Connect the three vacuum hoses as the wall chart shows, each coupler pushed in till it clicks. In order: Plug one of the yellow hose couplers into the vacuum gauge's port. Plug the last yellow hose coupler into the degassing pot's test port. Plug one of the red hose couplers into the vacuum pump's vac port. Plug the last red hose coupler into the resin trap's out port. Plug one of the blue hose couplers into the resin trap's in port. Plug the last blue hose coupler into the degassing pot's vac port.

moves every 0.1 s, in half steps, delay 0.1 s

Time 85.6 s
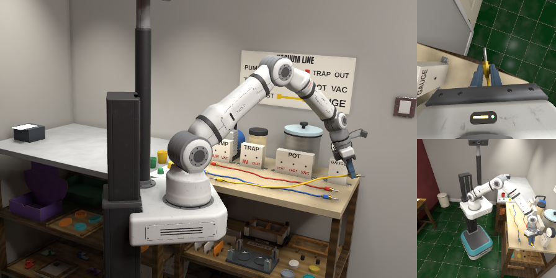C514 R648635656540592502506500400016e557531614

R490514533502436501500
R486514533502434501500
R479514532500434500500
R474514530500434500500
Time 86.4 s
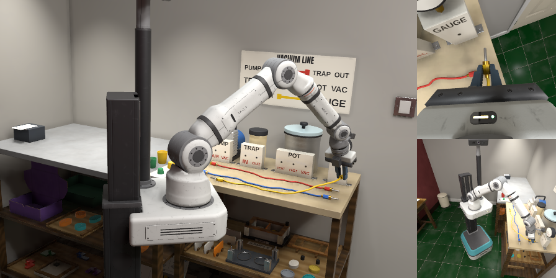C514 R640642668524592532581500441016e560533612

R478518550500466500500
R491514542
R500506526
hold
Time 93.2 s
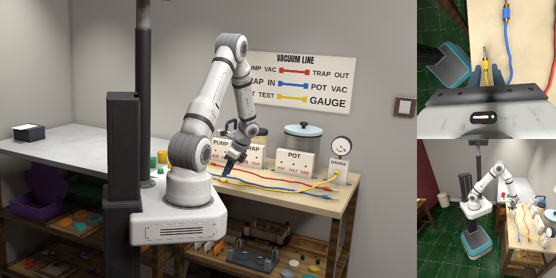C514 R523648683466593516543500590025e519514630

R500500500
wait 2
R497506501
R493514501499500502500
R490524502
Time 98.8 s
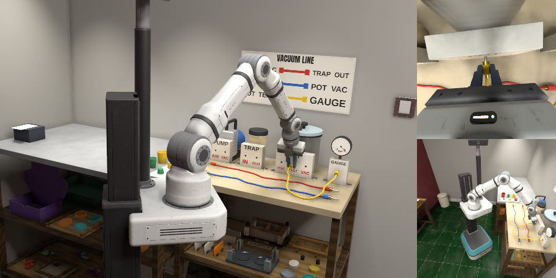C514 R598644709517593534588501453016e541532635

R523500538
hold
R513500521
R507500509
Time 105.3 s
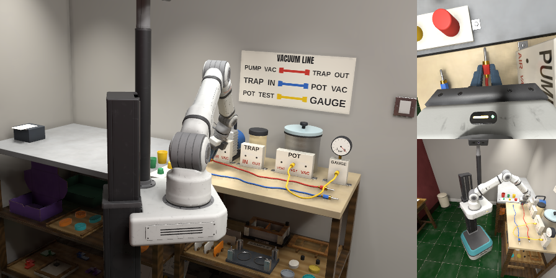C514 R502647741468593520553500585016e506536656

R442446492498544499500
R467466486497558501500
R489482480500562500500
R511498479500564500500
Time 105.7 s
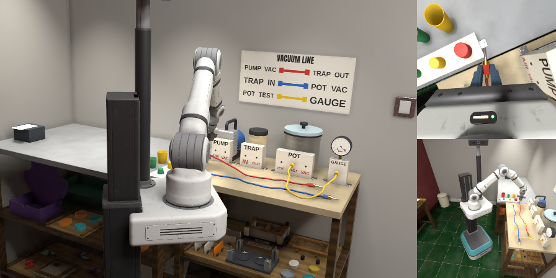C514 R494640738477593530579500561016e499526649

R524506480498564499500
R533510484498566499500
R535510489498566499500
R536508492501566498500
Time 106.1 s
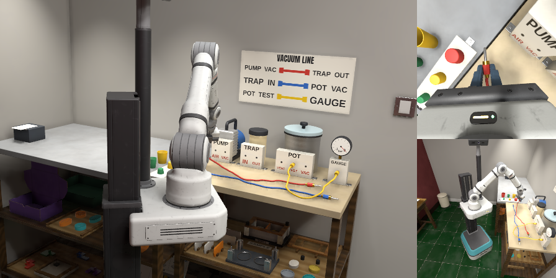C514 R500641735492593536598500520016e497522646

R537508496501566498500
R538506499501566498500
R541506500498564499500
R553508508498558499500
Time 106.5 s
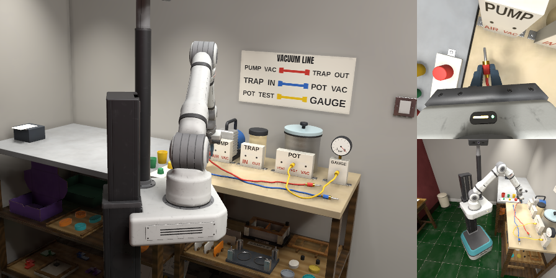C514 R507642735509593536597500476016e496523647

R562510514501550498500
R556510522501532498500
R540508524
R520502520
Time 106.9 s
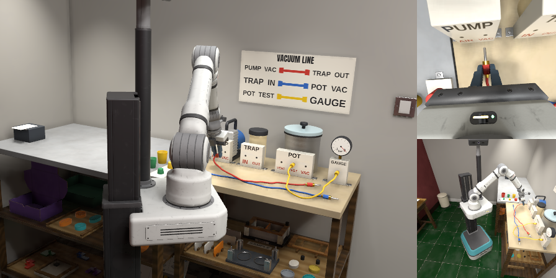C514 R517644739517593533589500454016e499527651

R508500508
hold
R500500500
hold
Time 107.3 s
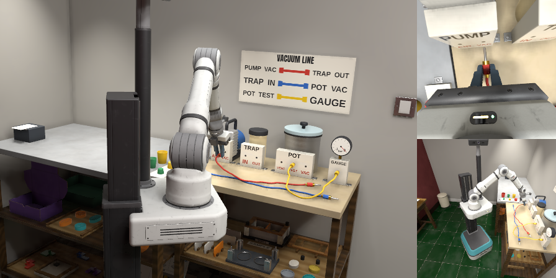C514 R518645740518593533589500454016e499528651

hold
hold
R500498504502502501500
R502498510
R506498516
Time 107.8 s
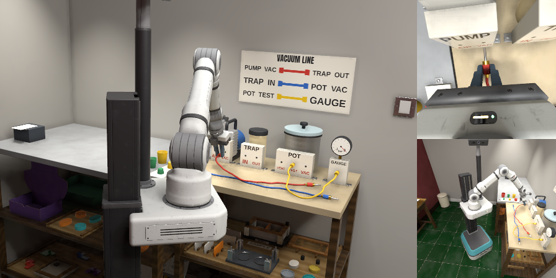C514 R519645741517593534588500453016e499528651

R509498519
R513500525
R514500528
R517500531
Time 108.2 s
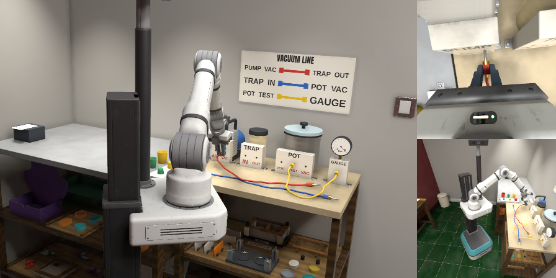C514 R521644745517593533588500453016e501531654

R520500535
R522500540
R524500545
R525500548
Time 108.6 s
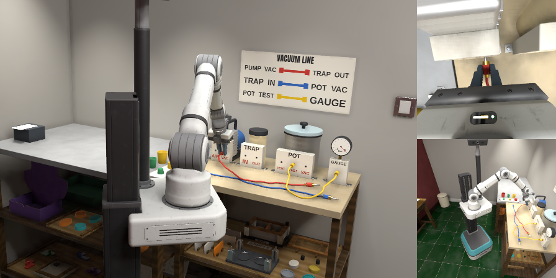C514 R523644749517593531588500453016e502536656

hold
R511498520508502497500
R505498509
R501498503
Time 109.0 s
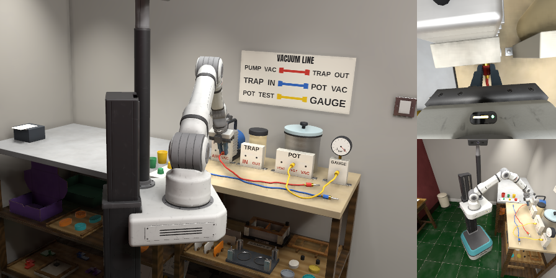C514 R523645750517594531588500453016e502536656

R497498497
R498498495
hold
hold
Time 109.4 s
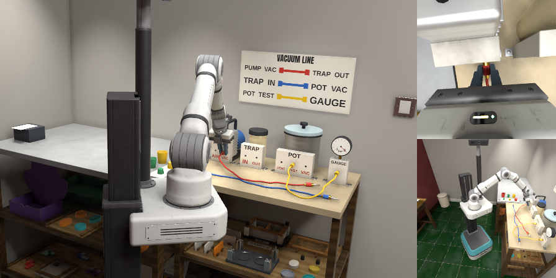C514 R523645750518593533588500453016e502534656

R499498497500500500500
hold
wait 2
R500498500
hold
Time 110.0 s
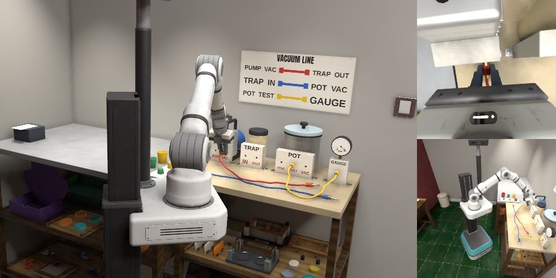C514 R523645750518593533588500453016e502535656

hold
hold
R500500500500500500512
hold
hold
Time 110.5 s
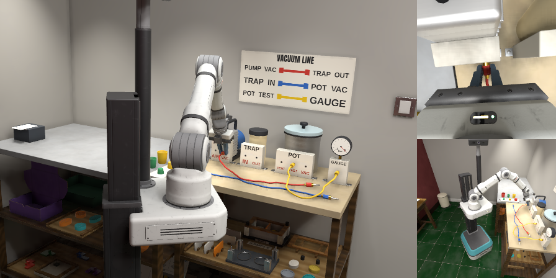C514 R523645750518593533588500453027e502535656

hold
R500496496
R497482486
R503464473503502499500
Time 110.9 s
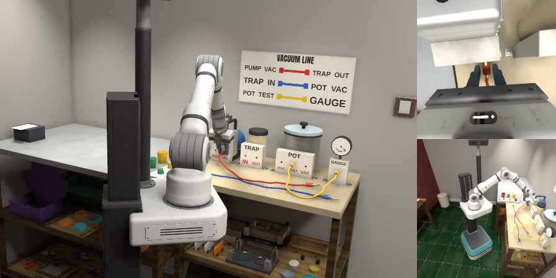C514 R523644749518593533588500453028e502533655

R524448449
R550444430500502500505
R577454418499506502500
R593468416499514502505
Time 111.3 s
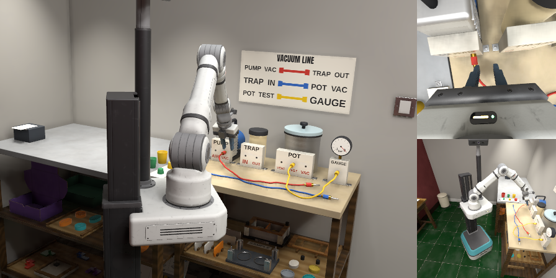C514 R532633736518592534587500451033e505522644

R601482418498528499500
R602488422498542499500
R600494426498552499500
R601498428498556499500
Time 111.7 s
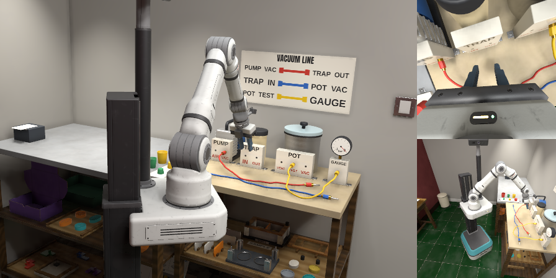C514 R552631720526593527572501431036e512517637

R601502428498556499500
R598502429500556500500
R598504429500556500500
R598508429500556500500
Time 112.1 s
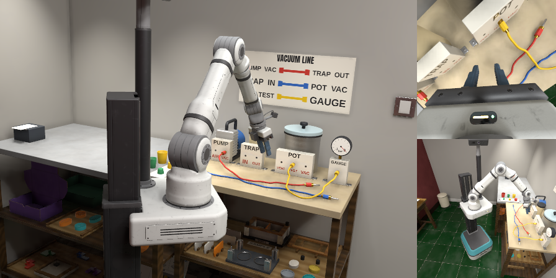C514 R573631706534593515540501408036e520517633

R598512429498554499500
R598516429498552499500
R601522428498544499500
R601532428500534500500
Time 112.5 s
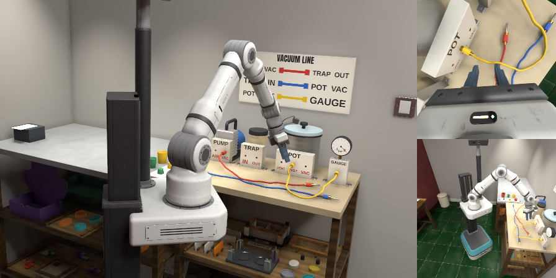C514 R593634692536593502505500400036e530521632

R591546435501518498500
R576556446501508498500
R549554467
R524542484
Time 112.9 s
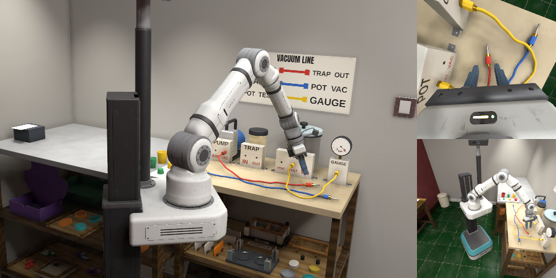C514 R609645681537593499496501400036e541527630

R506524496
hold
R500502500
hold
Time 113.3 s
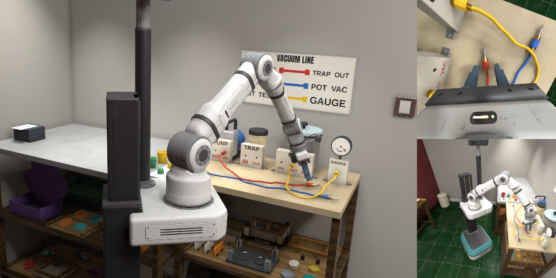C514 R610648681537593499496501400036e542529631

hold
hold
R504514502498498499500
R506530502
R507542503500498500500
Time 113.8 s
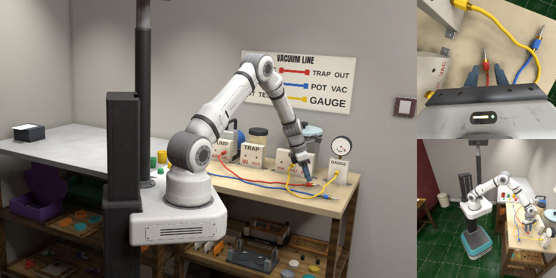C514 R611651681537593499497500400036e543531632

R507538503500498500500
R504522500
R502508501
hold
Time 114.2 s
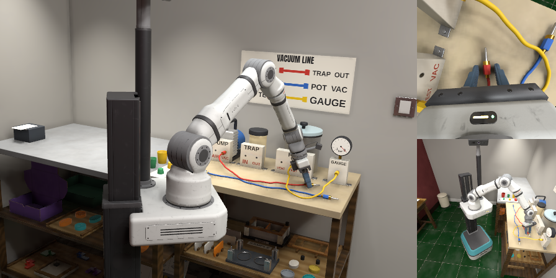C514 R612656681537593499498500400036e545535634

R500500500500500500464
hold
hold
hold
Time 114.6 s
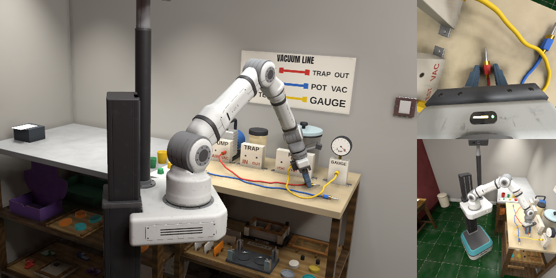C514 R612656681537593499498500400022e545535634

hold
hold
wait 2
R498482499
R496462498
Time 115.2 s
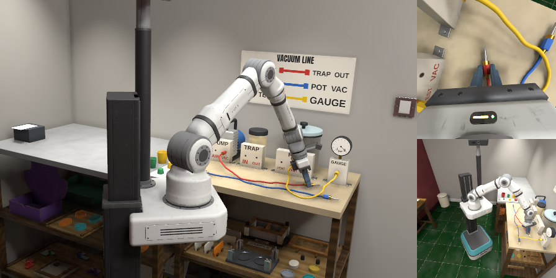C514 R612656681537593499498500400016e545534634

R491430500500496500500
R482408501500488500500
R469394506500474500500
R455396513500460500500
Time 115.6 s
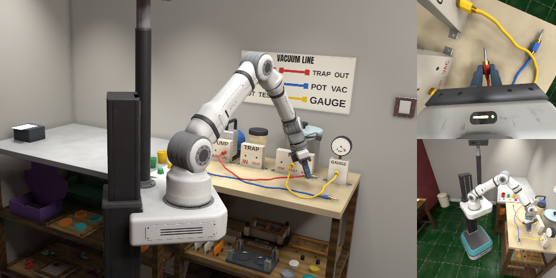C514 R609641681538593501504500400016e538523628

R440408522499450502500
R428424530501444503500
R416442538501442503500
R409458543499440502500
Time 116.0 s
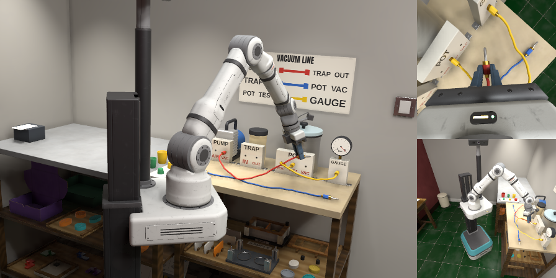C514 R597624686535593514538500408016e527511620

R402476549499440502500
R399490552499440502500
R399500552501442503500
R396506553501446503500
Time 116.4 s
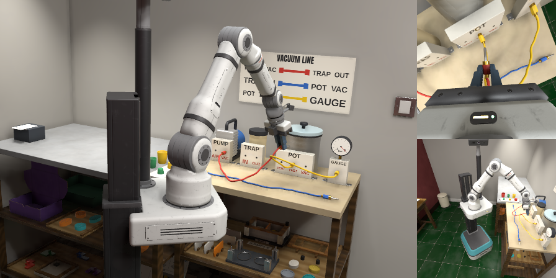C514 R577619696527593527572499431016e519507619

R395516557499456502500
R395528561499470502500
R413554560499486502500
R439578556
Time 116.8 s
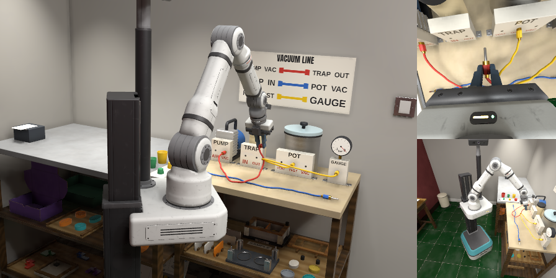C514 R557624707518593533589499453016e514510626

R475594552
R504592545
R518568538
R520538530
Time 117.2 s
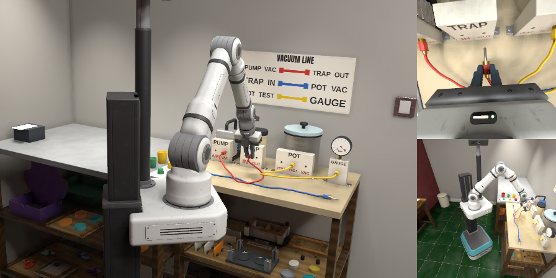C514 R552642717517593532589500454016e517521639

R514512519
R506502507
R501498503
hold
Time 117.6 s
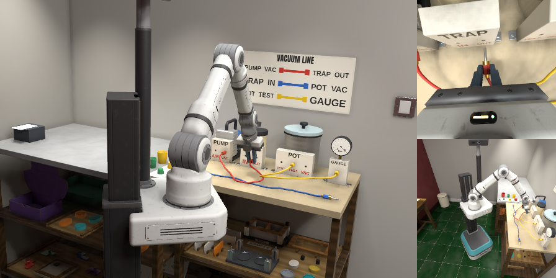C514 R554645721517593533589500454016e518523641

R500500500500500500500
hold
hold
hold
R501498507
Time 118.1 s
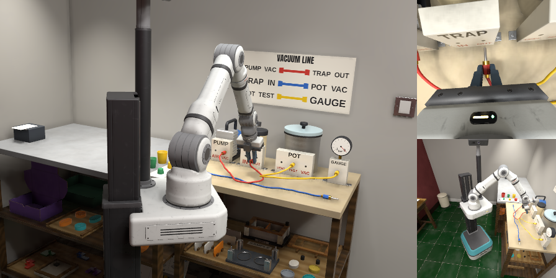C514 R554645721517593533589500454016e518523641

R504498515
R508500521
R510500522
R513500525
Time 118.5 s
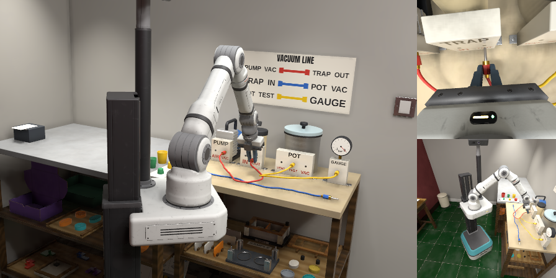C514 R556645724517593533589500454016e519525643

R516498529
R518500534
R520500535
R522500540
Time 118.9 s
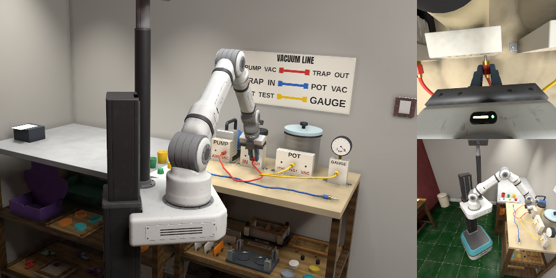C514 R558644729517593531589500454016e520529646

R526500546
R524500545
hold
R512498523
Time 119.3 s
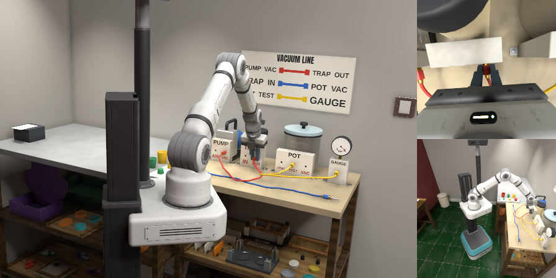C514 R559645731516594530589500454016e522532648

R506498511
R503498503
R499498497
hold
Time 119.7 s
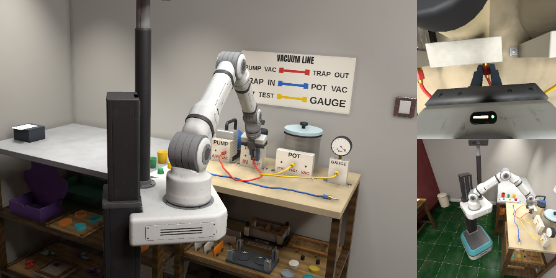C514 R559645731517593531589500454016e521530646

hold
R499498497503500499512
hold
hold
hold
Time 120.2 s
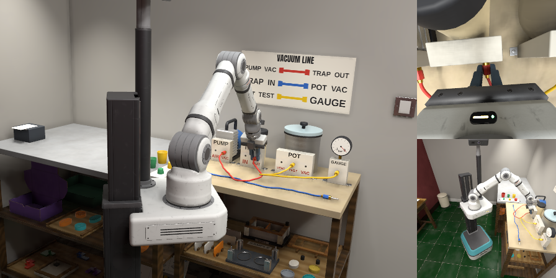C514 R559645731517593532589500454026e521530646

R498496499
R494484493
R484466482502500501505
R459448469500494500500
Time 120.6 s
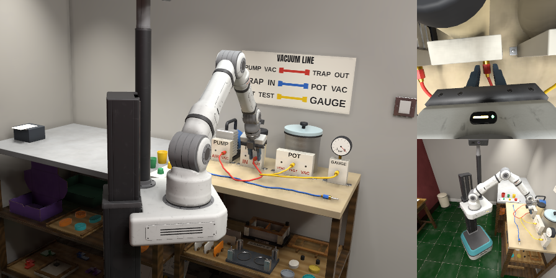C514 R559643730517593533589500454032e520527644

R434438461500486500500
R421448461500466500500
R420468469500446500500
R427486477501434503500
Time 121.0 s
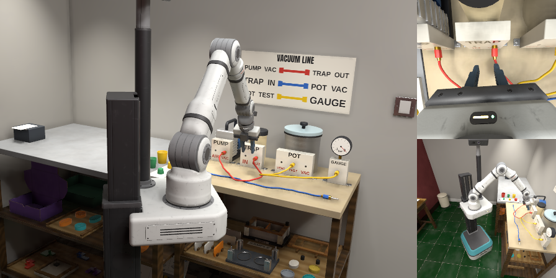C514 R546632722512593536595500469033e513516635

R433492484501432503503
R435496485501434503500
R435498485500432500500
R435504483500432500500
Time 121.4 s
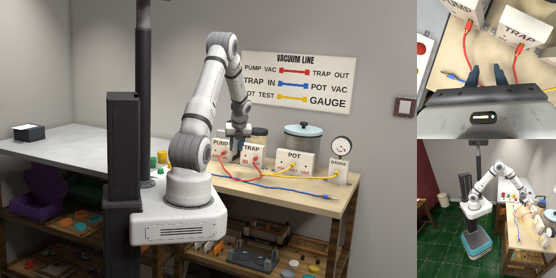C514 R532630719495593537599500514036e511513632

R437504484502432501500
R437506484502434501500
R438510482500434500500
R436516481500434500500
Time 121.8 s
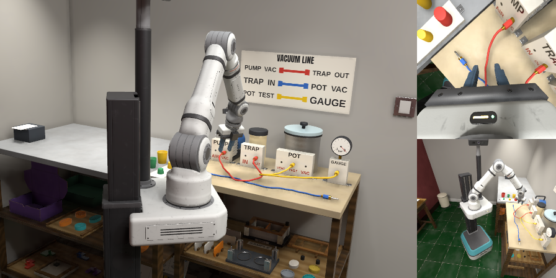C514 R519632715479593531582499558036e509513633

R434524480499436502500
R433546479499446502500
R436564481500460500500
R455564487500480500500
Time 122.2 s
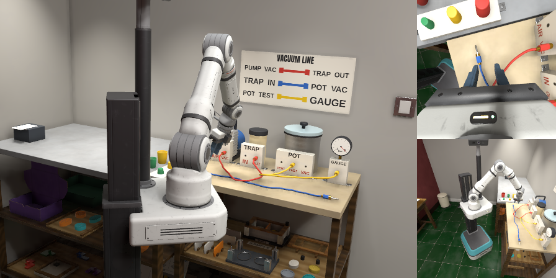C514 R506639711468593519552500586036e507517639

R479548493
R494528498
R498512499
hold
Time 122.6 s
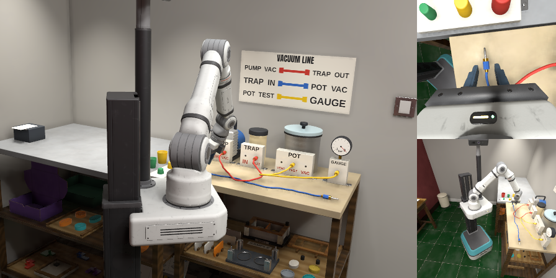C514 R502648709467593517547500588036e507520642

R500500500
hold
hold
R497516501502498501500
R495532502
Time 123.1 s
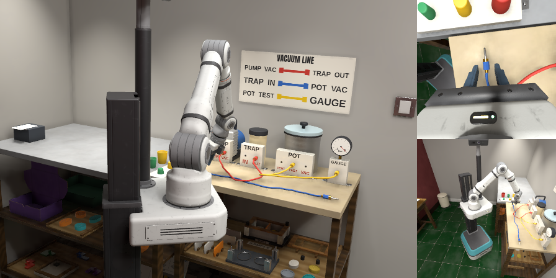C514 R501648709467593517547500588036e507521643

R492542503500498500500
R492538503
R495524502
hold
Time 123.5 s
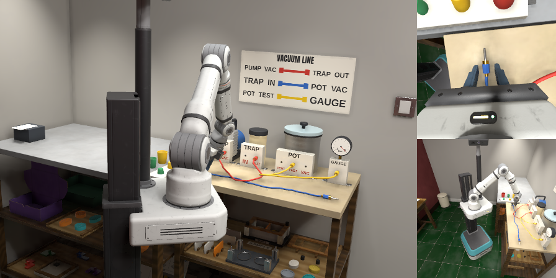C514 R500656710467593517546500589036e507525647

R500500500
R501500498500500500464
hold
hold
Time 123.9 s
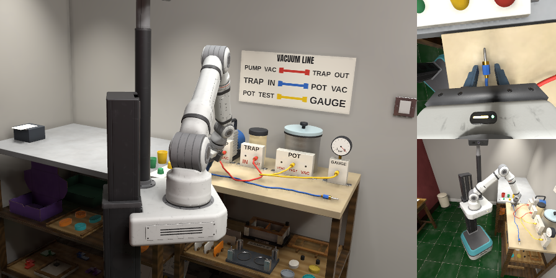C514 R500656710467593517546500589036e507525647

hold
hold
hold
hold
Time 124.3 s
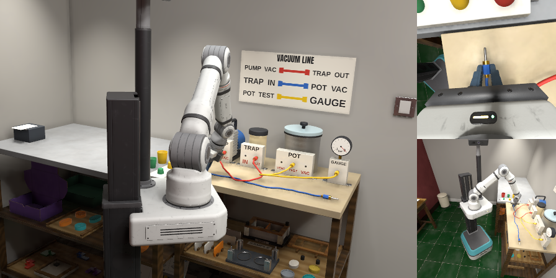C514 R500656710467593517546500589016e507525647

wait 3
R500482500
R504462500500502500500
R513440501500518500500
R521436502500538500500
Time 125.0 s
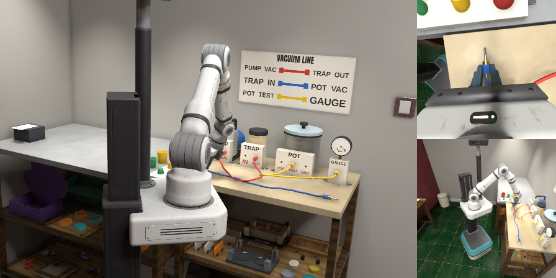C514 R501651710467593518547500588016e507521643

R527444503500554500500
R533460504500560500500
R538472503500564500500
R541480505498564499500
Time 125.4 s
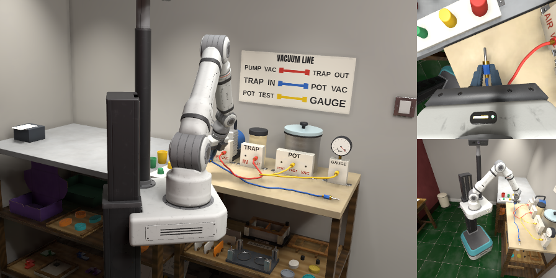C514 R507641711476592529576500564016e506514636

R544488504498564499500
R546496505498564499500
R548502505500564500500
R546502505501562498500
